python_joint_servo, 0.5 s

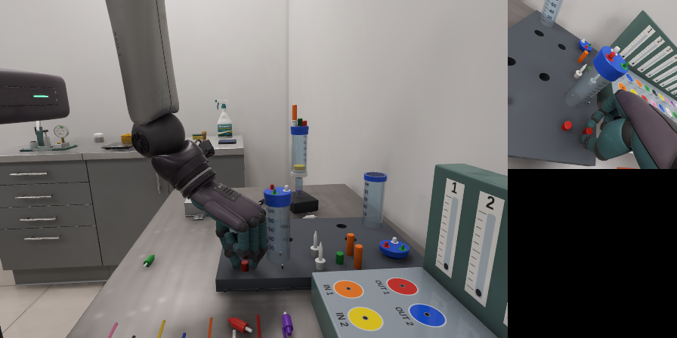R joints 1 68 14 115 23 -45 -18, 494 76 39, 5 -1 -100, 99 -9 5, 4, tips 15 33 124, 16 60 125, 6 44 75, -10 40 66, -21 39 60. Torso joints 883. Base. Camera 594 -337 290, -19 95 -23, 98 19 -3
arm.servo_j([0.019, 1.180, 0.246, 2.001, 0.398, -0.791, -0.313])
arm.gripper.move(0.004)
arm.move_thumb(0.015, 0.033, 0.124)
arm.move_index(0.016, 0.060, 0.125)
arm.move_middle(0.006, 0.044, 0.075)
arm.move_ring(-0.010, 0.040, 0.066)
arm.move_little(-0.021, 0.039, 0.060)
torso.move(0.883)
base.move(0.000, 0.000, 0.000)

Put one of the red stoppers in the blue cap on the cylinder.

arm.gripper.move(0.000)
arm.move_thumb(0.016, 0.046, 0.120)
arm.move_index(0.018, 0.046, 0.121)
arm.move_middle(0.006, 0.044, 0.072)
arm.move_ring(-0.010, 0.040, 0.063)
arm.move_little(-0.021, 0.039, 0.058)
